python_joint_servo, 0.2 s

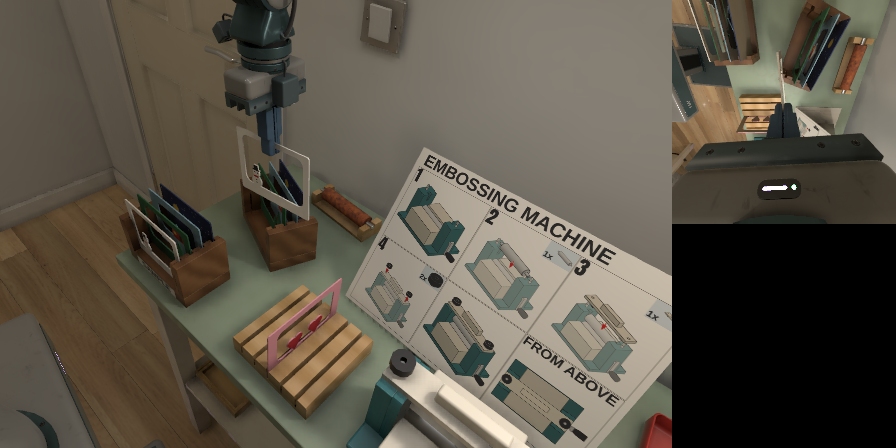R joints -16 17 -3 91 -2 73 93, 538 100 274, 0 -5 -100, 98 18 0, 1. Torso joints 463. Camera 226 -351 608, 54 51 -66, 74 -67 8
arm.servo_j([-0.271, 0.291, -0.052, 1.586, -0.039, 1.272, 1.624])
arm.gripper.move(0.001)
torso.move(0.463)

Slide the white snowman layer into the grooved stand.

arm.servo_j([-0.369, 0.370, -0.079, 1.477, -0.031, 1.320, 2.000])
arm.gripper.move(0.000)
